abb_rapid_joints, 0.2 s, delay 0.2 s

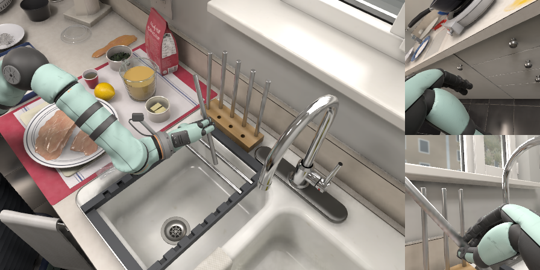R joints 6 134 -109 86 -26 -75 -56, 139 -855 144, 79 -42 -44, -19 -86 48, 7, tips 13 30 105, 17 49 105, 4 49 105. L joints -11 86 51 137 111 -97 72, 396 360 41, 0 0 -100, -100 0 0, 81, tips 13 10 103, 18 -89 104, 3 -89 105. Torso joints 139. Base. Camera -392 -875 775, 61 3 -79, 6 -100 1
T_ROB_R: MoveAbsJ [6.1,134.1,-109.3,85.7,-26.2,-75.4,-56.0], vmax, fine, tool0;
T_ROB_R: g_MoveTo 6.6;
T_ROB_R: Set_thumb [13.2,29.6,104.6];
T_ROB_R: Set_index [17.3,48.8,105.5];
T_ROB_R: Set_middle [3.9,48.7,105.3];
T_ROB_L: MoveAbsJ [-11.5,86.1,50.8,137.2,110.8,-96.7,72.0], vmax, fine, tool0;
T_ROB_L: g_MoveTo 80.6;
T_ROB_L: Set_thumb [12.8,10.3,103.3];
T_ROB_L: Set_index [17.8,-89.0,104.3];
T_ROB_L: Set_middle [3.4,-89.5,105.3];
Set_torso [139.2];
Set_base [0.0,0.0,0.0];

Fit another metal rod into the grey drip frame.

T_ROB_R: MoveAbsJ [3.4,126.6,-119.7,75.3,-31.7,-89.4,-59.0], vmax, fine, tool0;
T_ROB_R: g_MoveTo 0.0;
T_ROB_R: Set_thumb [15.0,47.5,98.5];
T_ROB_R: Set_index [17.4,38.8,101.4];
T_ROB_R: Set_middle [3.8,42.4,102.5];
T_ROB_L: MoveAbsJ [-11.5,86.2,50.7,137.2,110.7,-96.7,72.0], vmax, fine, tool0;
